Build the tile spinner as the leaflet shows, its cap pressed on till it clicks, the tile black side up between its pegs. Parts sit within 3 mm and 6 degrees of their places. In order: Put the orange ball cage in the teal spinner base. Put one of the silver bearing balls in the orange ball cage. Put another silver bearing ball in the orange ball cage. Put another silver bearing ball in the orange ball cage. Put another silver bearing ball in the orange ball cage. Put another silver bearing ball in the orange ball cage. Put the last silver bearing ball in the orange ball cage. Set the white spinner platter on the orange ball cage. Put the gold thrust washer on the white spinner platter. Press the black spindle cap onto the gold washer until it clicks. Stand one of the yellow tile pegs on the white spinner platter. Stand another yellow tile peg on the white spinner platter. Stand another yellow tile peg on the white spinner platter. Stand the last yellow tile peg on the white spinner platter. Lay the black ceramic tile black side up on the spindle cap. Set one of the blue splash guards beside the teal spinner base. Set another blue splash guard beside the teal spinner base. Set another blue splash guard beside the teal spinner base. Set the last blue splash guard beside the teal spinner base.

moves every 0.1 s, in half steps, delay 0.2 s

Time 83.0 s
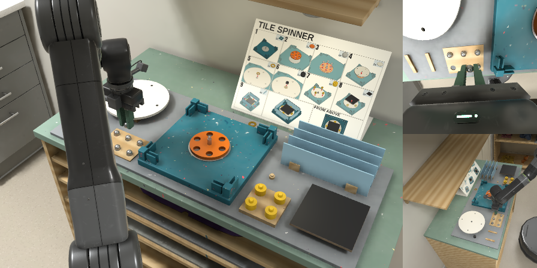C541 R449703497499600499585500448017e447585425

R613498492
R615500491
R612502490
R608506490
R578528494
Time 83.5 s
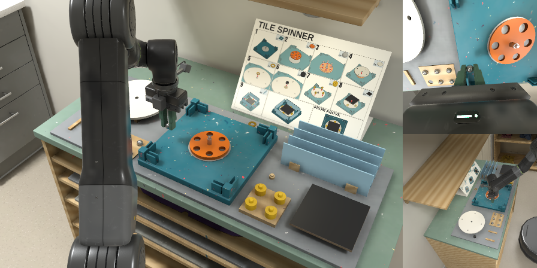C541 R480703495499600499585500448017e462586427

R544550495
R515548498
R503530498
R498512497
hold
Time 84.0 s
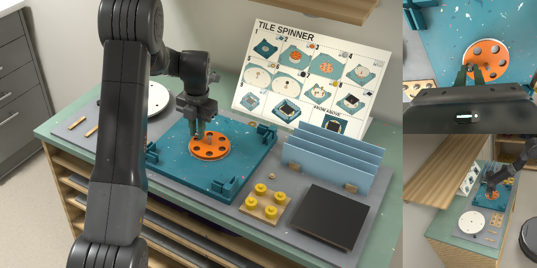C541 R494712495500600499585500448017e468591432

hold
hold
R502498499500500500514
hold
hold
hold
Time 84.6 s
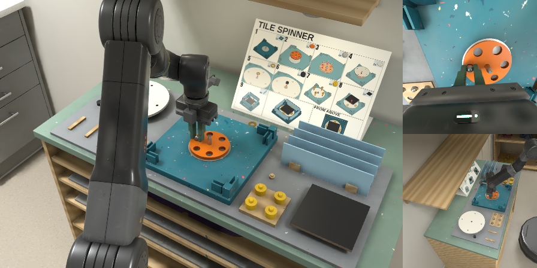C541 R494713494500600499585500448017e468591432

hold
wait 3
R498478497
R490458499
R462450506
R427458515
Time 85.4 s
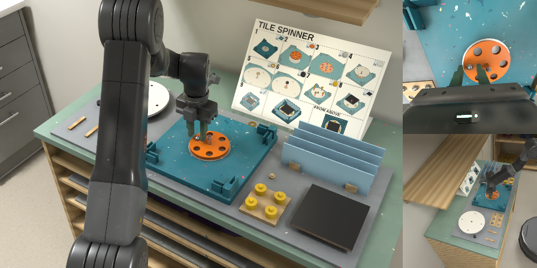C541 R493709495500600499585500448031e467589430

R405474521
R397490521
R393498523
R393498523
R393500523
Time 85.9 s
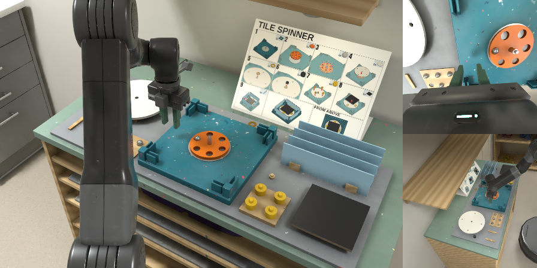C541 R469703500500600499585499448031e455588429

R395498522
R394498521
R397504521
R412526517
R434546513
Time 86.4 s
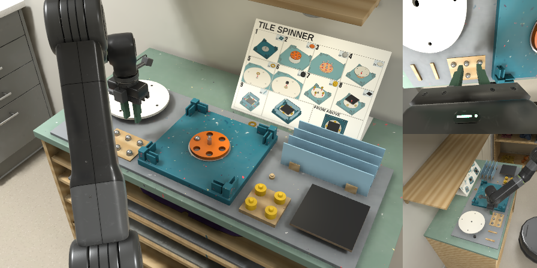C541 R441703507500600499585499448031e441591431

R465548507
R487536501
R501518497
hold
hold
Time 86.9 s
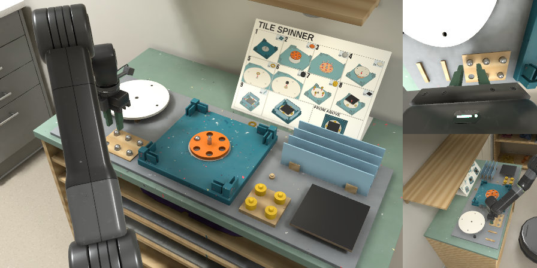C541 R432714509500600499585499448031e435598436

hold
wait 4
R503512498
R503526498
R502530499
R501524497
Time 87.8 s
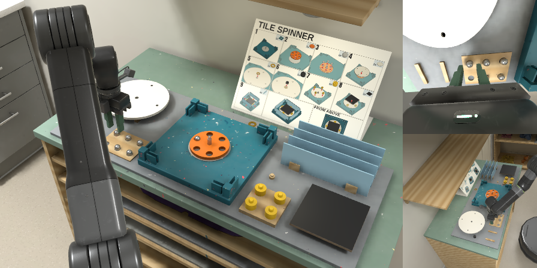C541 R432716509500600499585500448031e435599438

R501512497
hold
hold
R501498497500500500469
hold
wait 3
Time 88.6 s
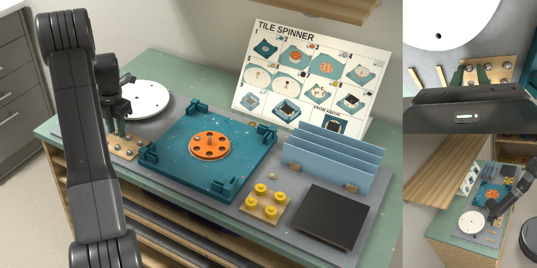C541 R432720509500600499585499448031e435601439

hold
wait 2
R501478497
R503456498
R516428495
R533418492
